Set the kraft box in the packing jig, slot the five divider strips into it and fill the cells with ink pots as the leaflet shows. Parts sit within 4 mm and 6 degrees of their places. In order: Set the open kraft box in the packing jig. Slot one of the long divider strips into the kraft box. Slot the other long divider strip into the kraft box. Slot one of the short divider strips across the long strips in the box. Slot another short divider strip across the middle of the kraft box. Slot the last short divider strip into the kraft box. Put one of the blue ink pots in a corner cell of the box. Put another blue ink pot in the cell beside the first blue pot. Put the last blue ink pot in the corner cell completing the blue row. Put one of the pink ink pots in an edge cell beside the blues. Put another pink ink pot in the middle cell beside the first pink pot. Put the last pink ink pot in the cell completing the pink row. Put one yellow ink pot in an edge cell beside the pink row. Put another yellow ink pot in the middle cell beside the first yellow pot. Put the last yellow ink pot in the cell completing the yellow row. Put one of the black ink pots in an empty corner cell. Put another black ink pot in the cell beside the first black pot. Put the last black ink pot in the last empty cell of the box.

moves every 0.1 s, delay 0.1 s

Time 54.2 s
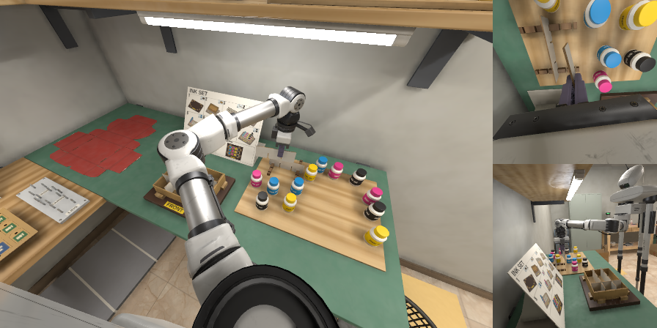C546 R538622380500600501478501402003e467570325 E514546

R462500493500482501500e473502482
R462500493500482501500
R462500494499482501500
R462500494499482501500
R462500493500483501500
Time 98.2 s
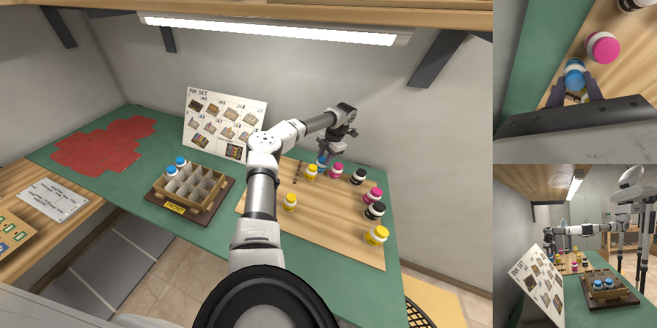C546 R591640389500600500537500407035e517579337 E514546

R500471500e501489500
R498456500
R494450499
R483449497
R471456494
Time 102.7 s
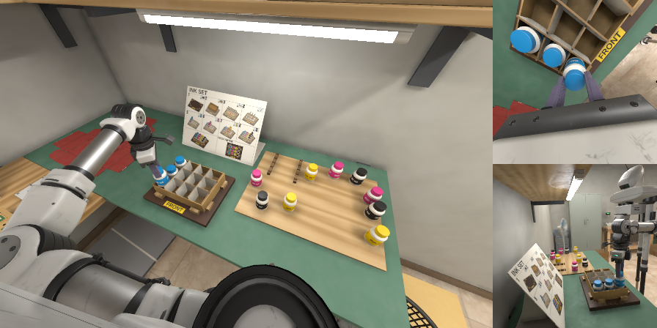C546 R424626360500600500537500407035e423574269 E514546

R500522500
R500517500
R500510499
hold
hold
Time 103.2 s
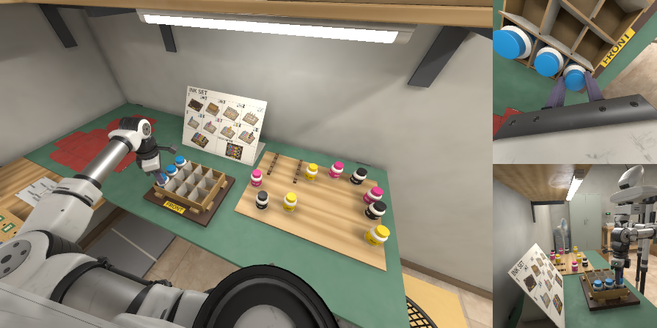C546 R424635360500600501537501407035e422579269 E514546

hold
R500500500500500500500
hold
hold
hold
R500500500500500500519
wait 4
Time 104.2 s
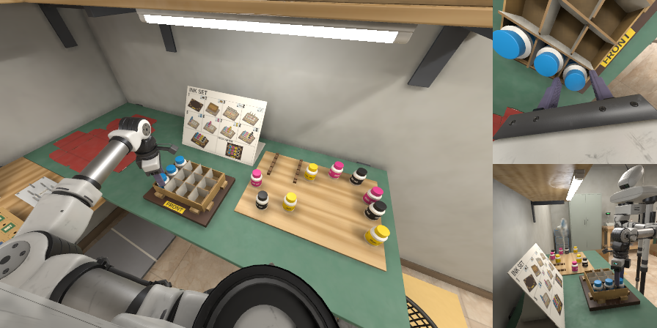C546 R424634360500600501537501407054e422579268 E514546

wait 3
R500488500499499500500
R502477501
R517473502500500500500
R535477503
R547485504
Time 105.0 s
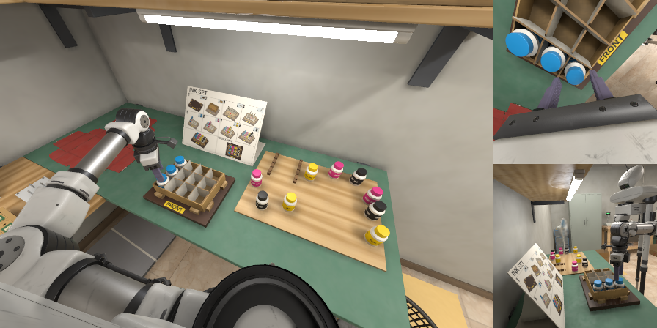C546 R427627360500600500537500407054e423574269 E514546

R551494505
R553500505
R553501505
R553501504
R553501505
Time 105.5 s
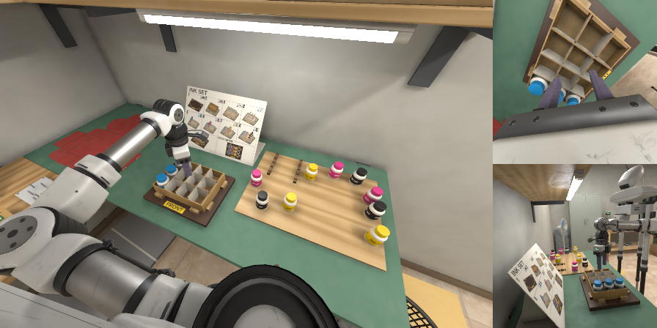C546 R454623362500600500537500407054e425572277 E514546

R554501505
R553501505e512502526
R553501505e515502529
R553501505e518500531
R553501505e520499531
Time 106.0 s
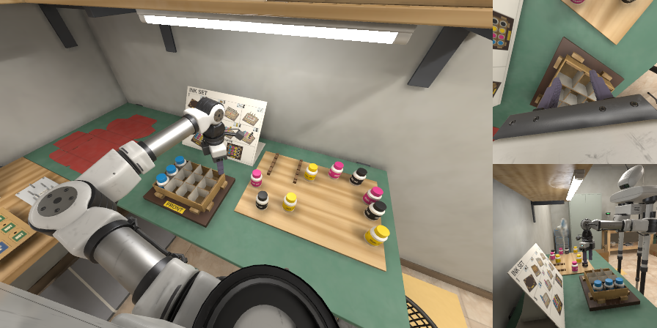C546 R483624365500600500537500407054e432572291 E514546

R553501505
R552503505
R548506505
R536511503
R522514502
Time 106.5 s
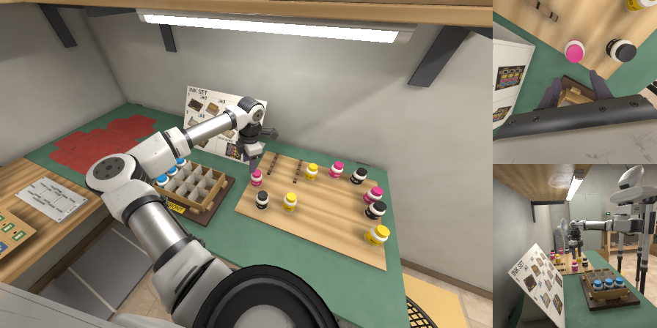C546 R511625368500600500537500407054e444571307 E514546

R510509501
R503503500
hold
hold
R500511501
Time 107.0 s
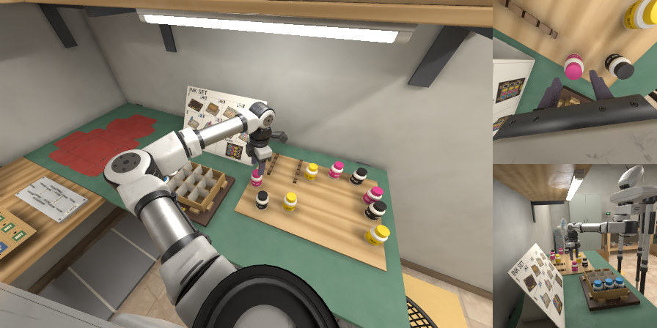C546 R517629368500600500537500407054e447572311 E514546

R500521503
R499524502
R499520501
R500512500
hold
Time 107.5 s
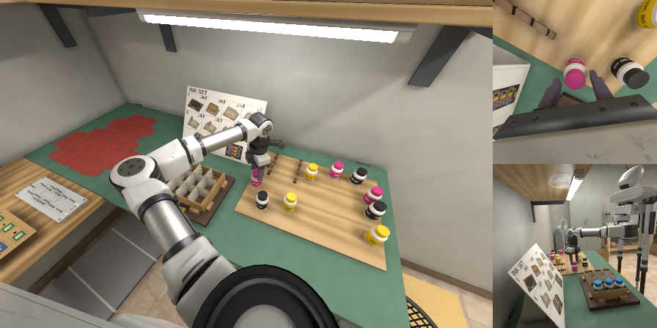C546 R517638369500600500537500407054e447577311 E514546

hold
R500499500500500500477
hold
hold
hold
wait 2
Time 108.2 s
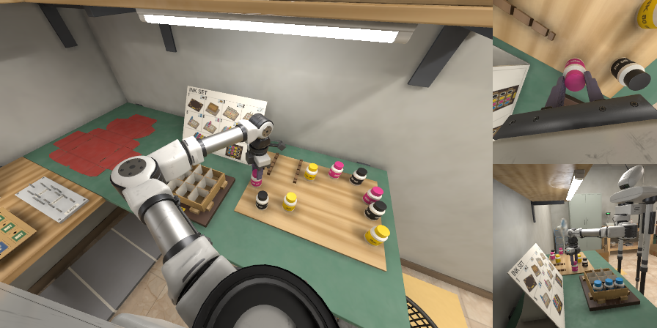C546 R517639369500600500537500407035e447577311 E514546

hold
R500500500500500500495
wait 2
R500487500
R499472500
R498458500
R495451501e499479497
R485451502
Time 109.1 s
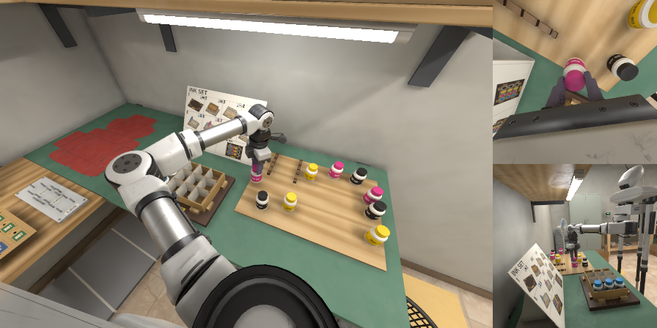C546 R517628369500600500537500407035e447572311 E514546

R473457504500500500500
R460470506
R451483507
R447493508
R446498508
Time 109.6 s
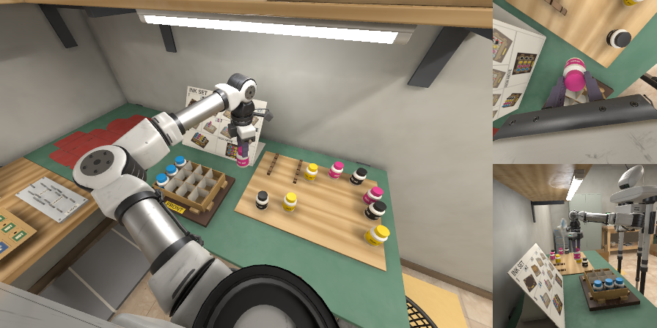C546 R500609371501600500537500407035e441564303 E514546

R446500508
R446500508
R446500509
R446500509
R447502508500500500500
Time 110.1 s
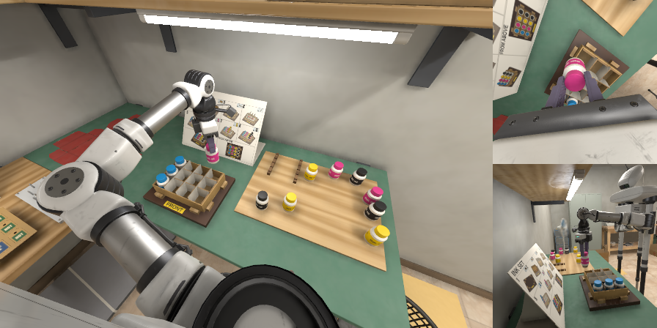C546 R470609376500600500537500407035e434565294 E514546

R450506507
R463511506
R477513504
R489509502
hold
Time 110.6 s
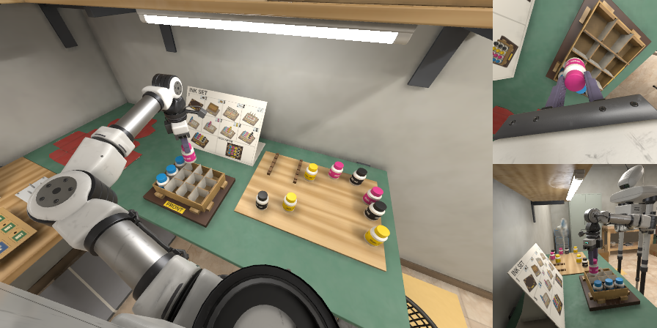C546 R448613379501600500537500407035e432567291 E514546

hold
hold
hold
R501508499
R502516499
R502519499
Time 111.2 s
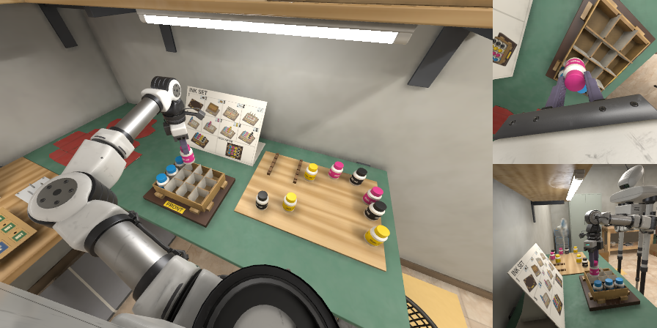C546 R447615379500600500537500407035e432568291 E514546

R501517499
R500516500
R500518500
R500521500e499516500
R500523500e499514499
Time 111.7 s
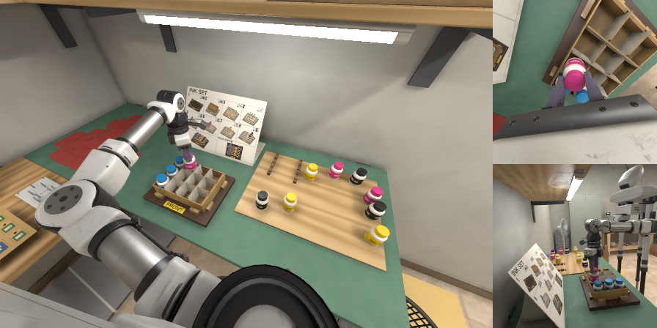C546 R448625379500600500537500407035e431573290 E514546

R500521500e499512499
R500517500e499508499
R500510500e500504500
Re500501500
hold
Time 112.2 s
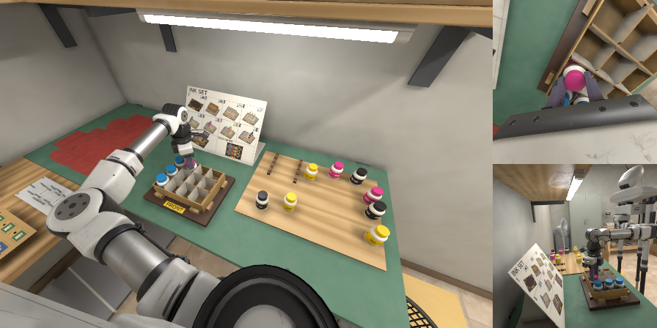C546 R448634379500600500537500407035e431579290 E514546

hold
R500500500500500500519
hold
hold
hold
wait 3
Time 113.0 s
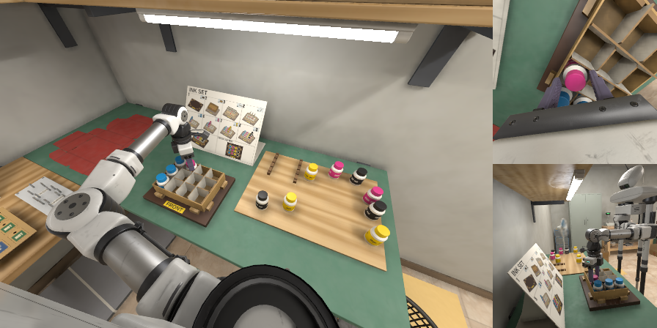C546 R448635379500600500537500407054e431579290 E514546

hold
R500487500
R503474500
R519471500
R537477500
R549486501
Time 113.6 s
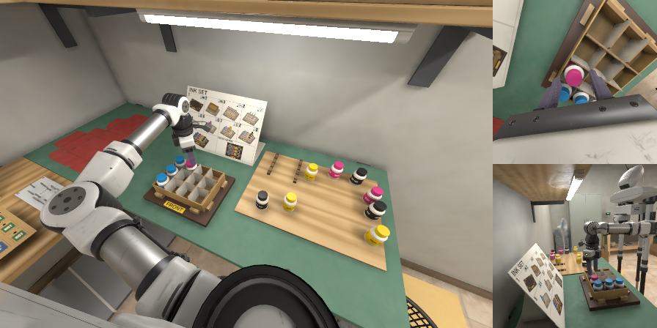C546 R453625379500600500537500407054e431574291 E514546

R553494501
R555499501
R554501501
R554501501500500500500e516503522
R555501500
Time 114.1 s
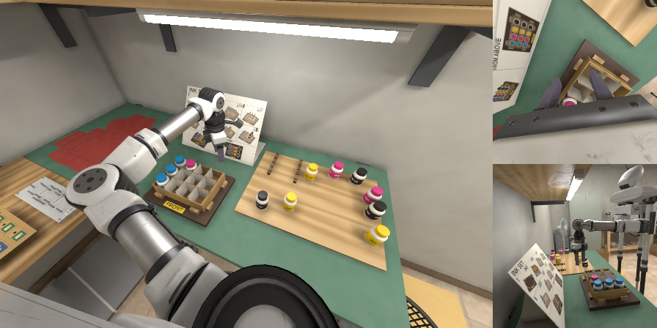C546 R482622380500600500537500407054e437572299 E514546

R555501501
R555501501
R555500501
R555500501
R554501500
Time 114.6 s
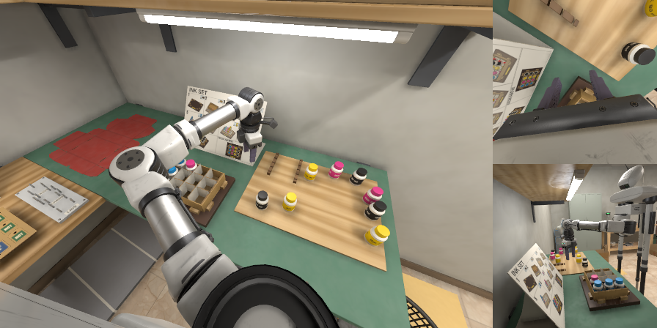C546 R512623380500600500537500407054e449572313 E514546

R554501500
R554500501
R555500501
R555500501
R555500501e541502519
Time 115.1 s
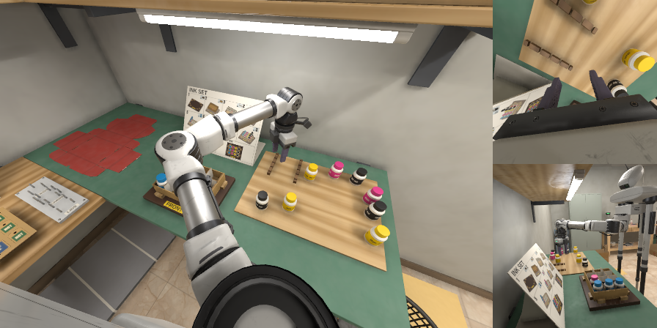C546 R542623380500600499537499407054e467571326 E514546

R555500501e542504517
R555501501
R554501501501500500500
R554501501
R555500501
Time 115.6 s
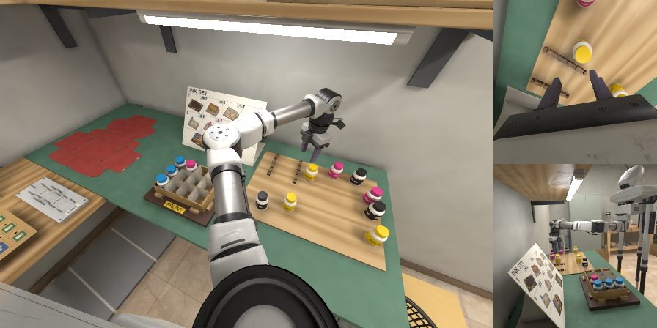C546 R572624381500600500537500407054e491572335 E514546

R555501501
R554503501
R550505501
R538510500
R524514500
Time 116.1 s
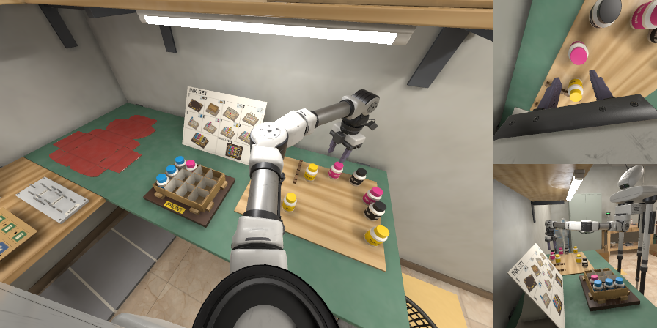C546 R600626381500600500537500407054e519572336 E514546

R511510501
hold
R499500500
hold
R500502500
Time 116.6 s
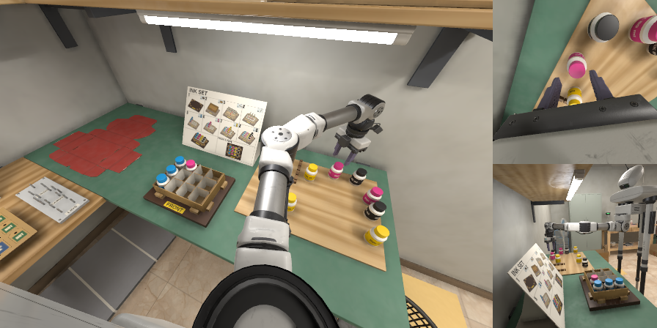C546 R604629381500600500537500407054e526574335 E514546

R502511499
R503520497
R502524497
R500521499
R500513500
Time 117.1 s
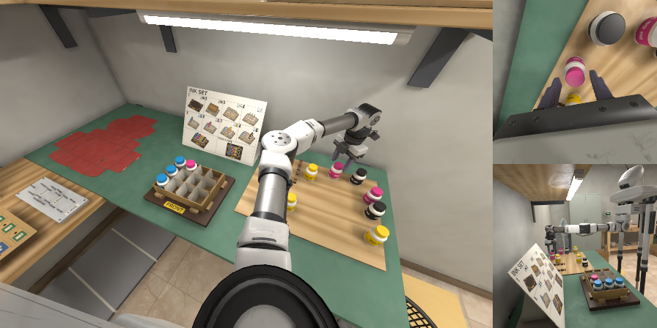C546 R605636380500600500537500407054e526577335 E514546

hold
hold
R500499500500500499477
hold
hold
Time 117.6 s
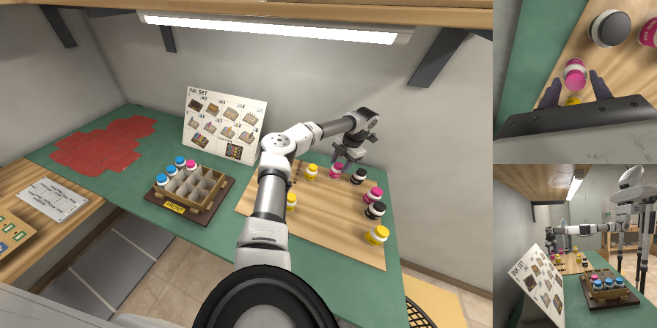C546 R605639380501600500537500407054e526579336 E514546

hold
hold
hold
hold
R500501500500500500495
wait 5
R500488500
R499473500
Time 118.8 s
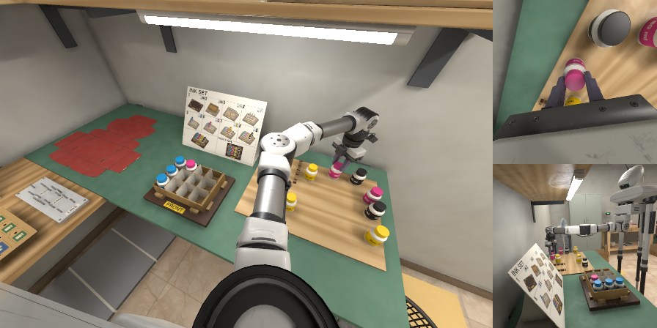C546 R605639380501600500537500407035e526579336 E514546

R498458500
R496450499
R486449499
R475455498
R461467497
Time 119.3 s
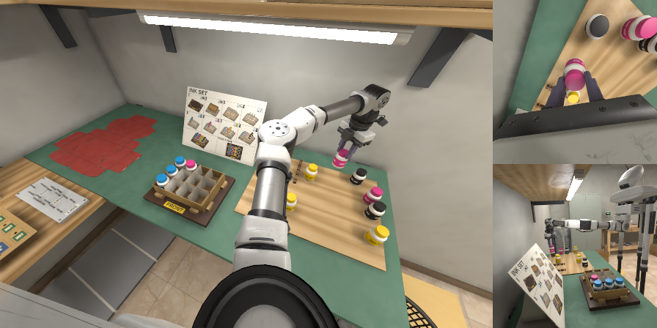C546 R602618380501600500537500407035e523568335 E514546

R452480496
R447492496e448500499
R446498496
R445501495
R445501495
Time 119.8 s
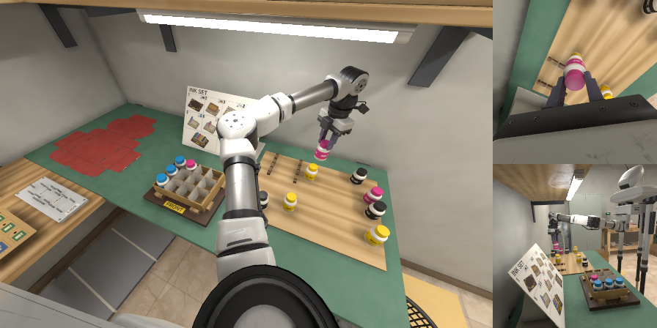C546 R577607378501600501537500407035e498563335 E514546

R446501495
R446501496
R445500496
R445500495
R446500495
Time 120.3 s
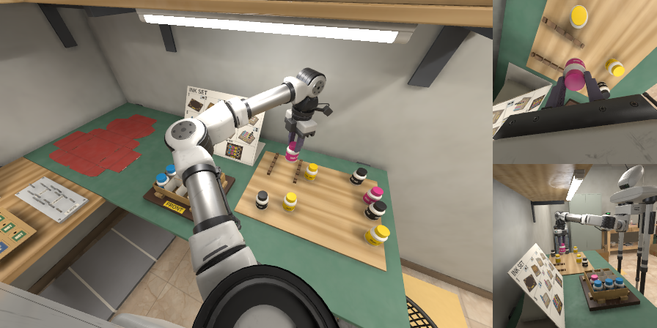C546 R548608375501600500537500407035e471564327 E514546

R446500495e462491474
R446500496e464489472
R446499495
R446500496
R446500496
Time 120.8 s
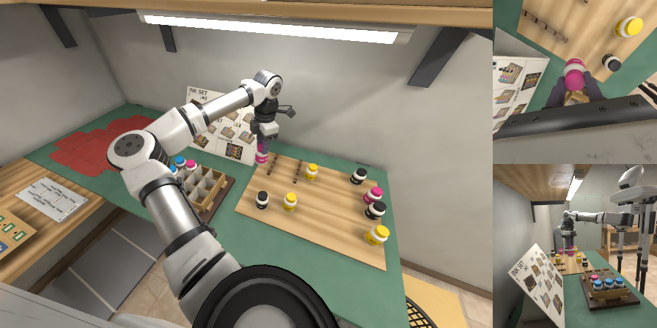C546 R518608373501600501537500407035e450563313 E514546

R446500496
R446500495
R446500495
R446500495
R446500496
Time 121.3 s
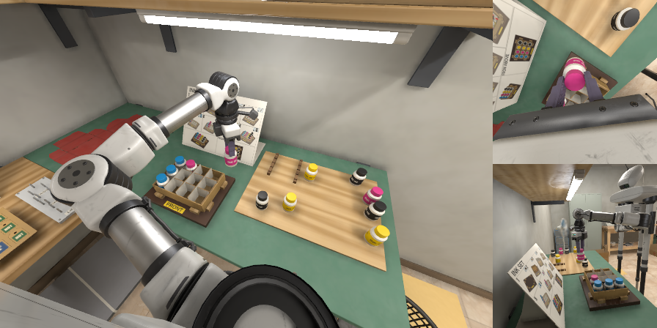C546 R488608370501600501537500407035e436565297 E514546

R446500496
R446500495
R446500495e490492476
R447502496500500500500e492490478
R450505496
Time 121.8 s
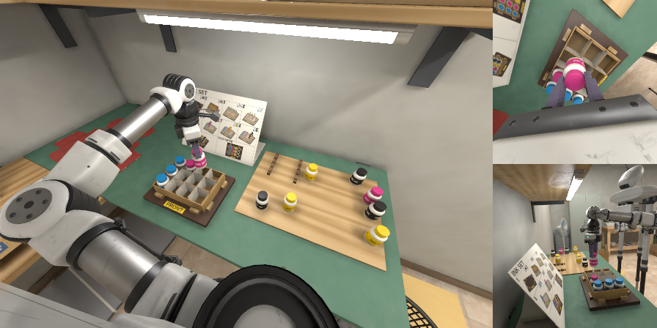C546 R459608368501600501537500407035e429564283 E514546

R463511497
R478514498
R490509499
hold
hold
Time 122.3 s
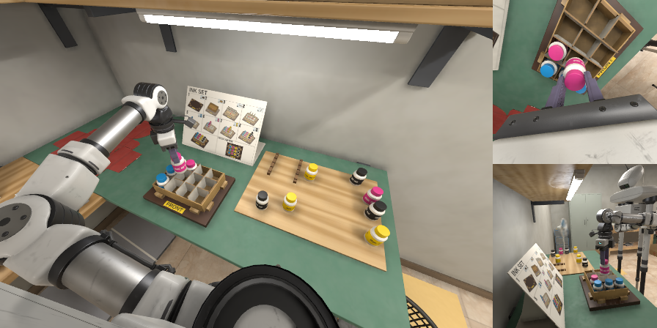C546 R442613366501600501537500407035e426566277 E514546

hold
R500508500
R500516500
R500519500
R501517500499500500500
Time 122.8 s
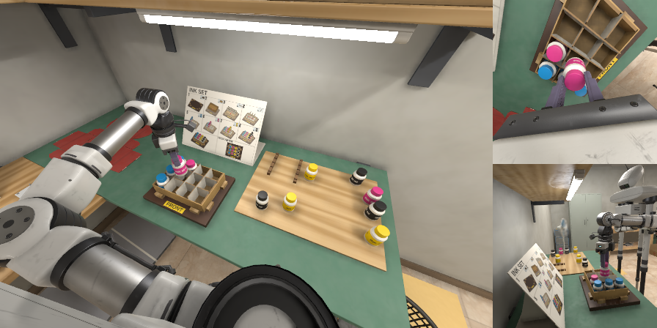C546 R442618367501600501537500407035e426567277 E514546

R501517500
R500518500
R500521500
R500523500
R500522500
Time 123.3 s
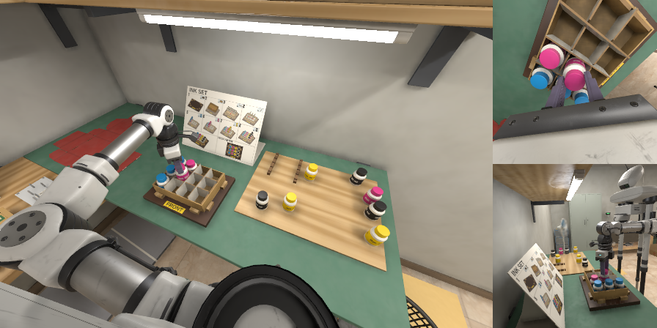C546 R442629366501600500537499407035e425572277 E514546

R500518500
R500510499
hold
hold
hold
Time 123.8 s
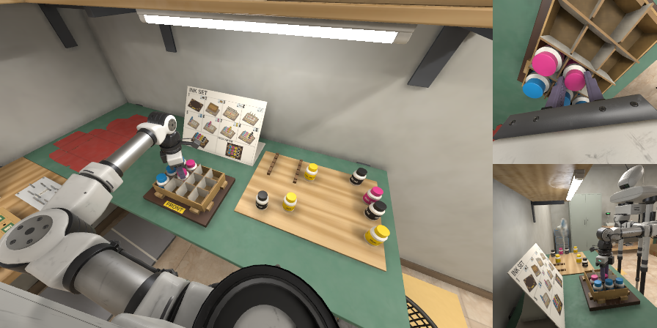C546 R442635366501600500537500407035e425576277 E514546

R500501500500500500519
hold
hold
hold
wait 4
R500487500
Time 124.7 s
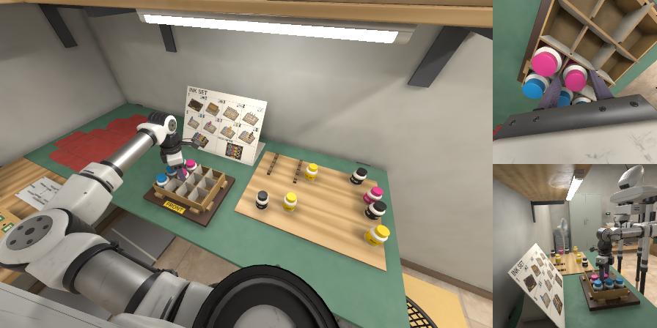C546 R442635366501600500537500407054e425576277 E514546

R503475500
R518472498
R535477496
R547486496
R552494495
